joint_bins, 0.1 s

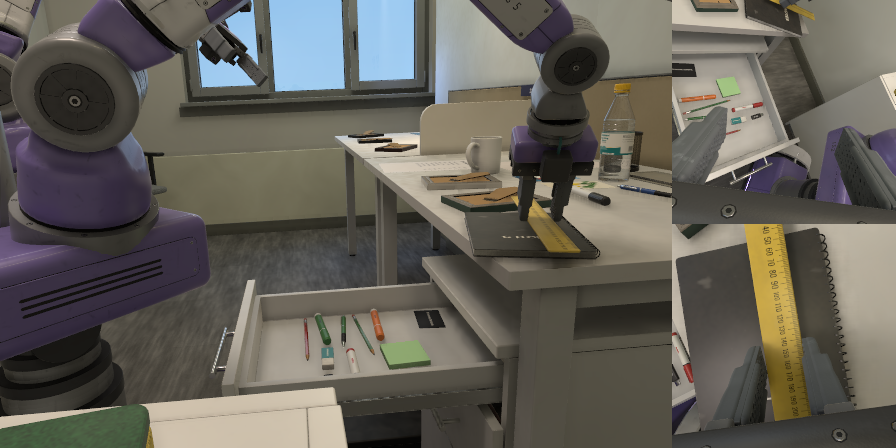R joints 35 37 -12 79 25 45 90, 489 -495 305, 39 21 -90, 47 -88 0, 33. L joints -5 21 -7 94 37 76 100, 441 65 539, -10 -80 -59, -89 -19 41, 94. Torso joints 104. Camera -202 -703 466, 74 63 -25, 64 -77 -4

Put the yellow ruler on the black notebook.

128 128 128 128 128 128 128 55 128 128 128 128 128 128 128 255 128
